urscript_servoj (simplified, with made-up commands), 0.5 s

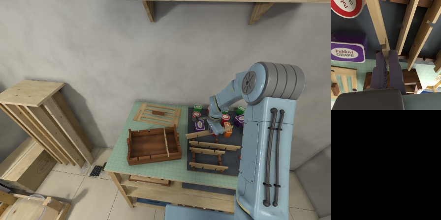R joints 3 38 7 107 -18 41 68, 557 16 121, 0 -1 -100, -94 -35 0, 5. Torso joints 546. Camera 22 195 739, 73 10 -68, 13 -99 0
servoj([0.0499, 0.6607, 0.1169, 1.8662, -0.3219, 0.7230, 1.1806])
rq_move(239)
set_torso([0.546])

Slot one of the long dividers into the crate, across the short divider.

servoj([0.0410, 0.6427, 0.2103, 1.8759, -0.4070, 0.7492, 0.9440])
rq_move(255)
